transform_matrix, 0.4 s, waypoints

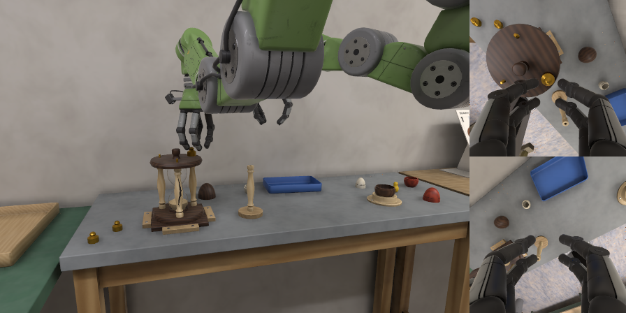R 543 -194 262, 0 0 -100, -80 -60 0, 37, tips 18 -27 147, 18 26 147, -18 26 147, -18 -26 147. L 598 30 203, 0 0 -100, 51 -86 0, 29, tips 18 23 146, 18 -22 146, -18 -20 146, -18 21 146. Base. Camera -131 440 334, 79 -58 -20, -60 -80 -1
right matrix: 0.598 -0.801 0.002 0.543 -0.801 -0.598 0.004 -0.194 -0.002 -0.004 -1.000 0.262; gripper: 0.037; thumb: 0.018 -0.027 0.147; index: 0.018 0.026 0.147; middle: -0.018 0.026 0.147; ring: -0.018 -0.026 0.147
left matrix: 0.862 0.506 -0.003 0.598 0.506 -0.862 0.001 0.030 -0.002 -0.002 -1.000 0.203; gripper: 0.029; thumb: 0.018 0.023 0.146; index: 0.018 -0.022 0.146; middle: -0.018 -0.020 0.146; ring: -0.018 0.021 0.146
base: 0.000 0.000 0.000

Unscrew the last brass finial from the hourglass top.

right matrix: 0.598 -0.801 0.001 0.543 -0.801 -0.598 0.003 -0.194 -0.002 -0.003 -1.000 0.262
left matrix: 0.862 0.507 -0.001 0.598 0.507 -0.862 0.001 0.030 0.000 -0.001 -1.000 0.187; gripper: 0.016; thumb: 0.018 0.014 0.147; index: 0.018 -0.014 0.146; middle: -0.018 -0.017 0.147; ring: -0.018 0.017 0.147
